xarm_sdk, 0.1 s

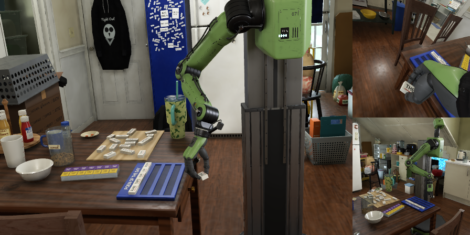R 221 -345 53, 5 26 -96, 41 -89 -22, 21, tips 15 29 125, 24 65 125, 6 65 125, -10 43 55. Base. Camera 1506 -398 653, -96 -2 -28, 0 100 -7
arm.set_servo_cartesian([221.1, -345.1, 53.5, -167.4, -8.8, 22.8])
arm.set_gripper_position(190)
arm.move_thumb(14.9, 28.6, 124.5)
arm.move_index(23.7, 65.4, 125.3)
arm.move_middle(6.2, 64.8, 125.3)
arm.move_ring(-10.3, 43.3, 55.5)
base.move(0.0, 0.0, 0.0)

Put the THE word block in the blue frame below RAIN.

arm.set_servo_cartesian([233.8, -398.0, 57.8, -172.6, -3.6, 16.9])
arm.set_gripper_position(60)
arm.move_thumb(14.9, 40.5, 121.6)
arm.move_index(22.5, 59.7, 124.1)
arm.move_middle(5.8, 59.1, 123.0)
arm.move_ring(-10.2, 43.3, 55.4)
